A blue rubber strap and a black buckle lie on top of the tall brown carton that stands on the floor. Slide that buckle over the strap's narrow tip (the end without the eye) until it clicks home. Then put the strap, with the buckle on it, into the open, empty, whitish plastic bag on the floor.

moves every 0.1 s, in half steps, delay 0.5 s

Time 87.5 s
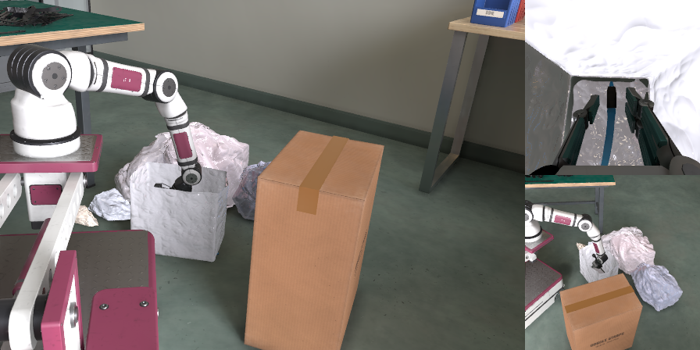C524 R420736659451587505509500600042e426604635

R516394498e501408492
R515390499
R516392498499500502500
R516390498499500504500
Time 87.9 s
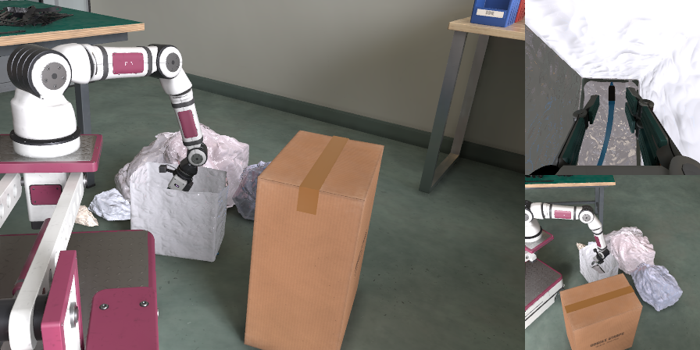C524 R425717658451587505509500600042e428585636

R516390498499500508500
R516388498500500511500
R518390498501500513500
R518390498502500518500
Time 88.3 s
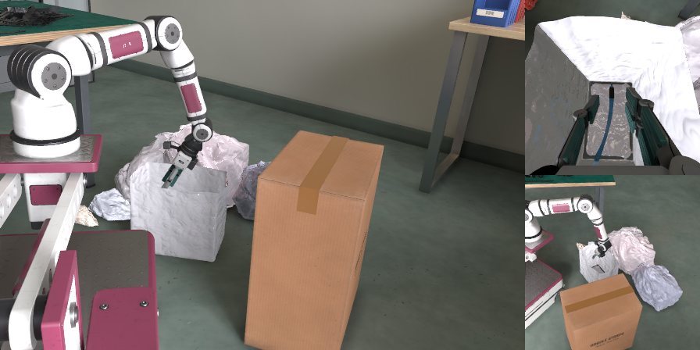C524 R428695658451587505509500600042e429564634

R520392497502500518500
R519398496500500517500
R511434498500500511500
R503478499
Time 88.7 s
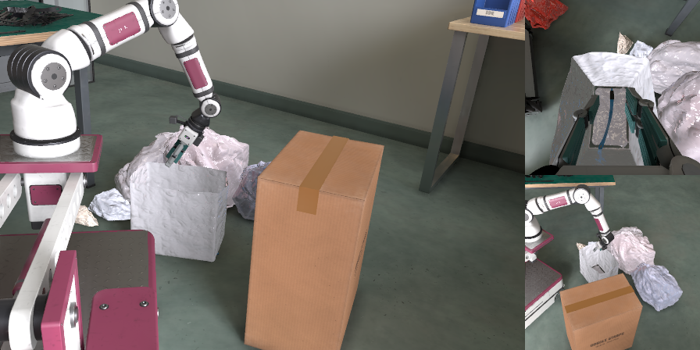C524 R432671658446584505510500600042e426546630

hold
hold
hold
R500496500
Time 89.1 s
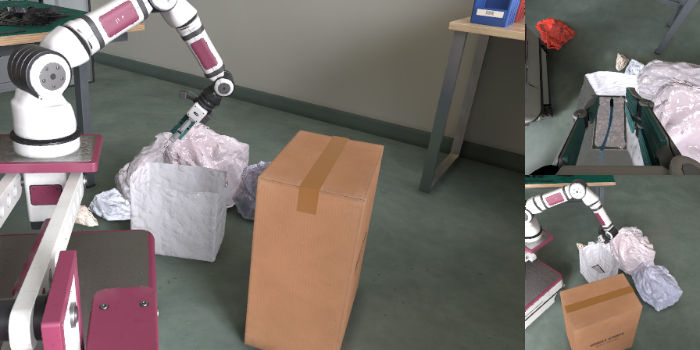C524 R436649657437578506510500600042e427535624

hold
hold
hold
hold
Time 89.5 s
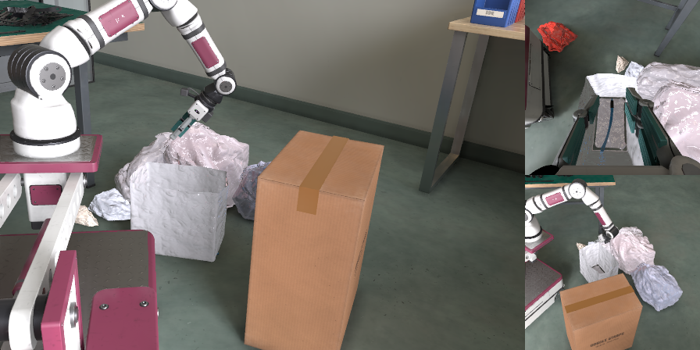C524 R436649657436577506510500600042e427535623

hold
hold
hold
hold
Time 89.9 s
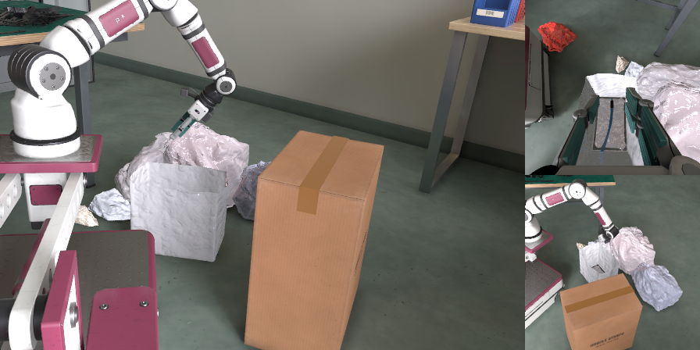C524 R436649657436577506510500600042e427535623

hold
hold
hold
hold
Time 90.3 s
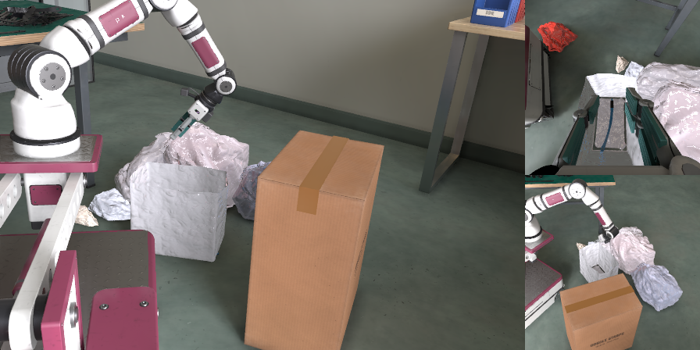C524 R436649657436577506510500600042e427535623

done
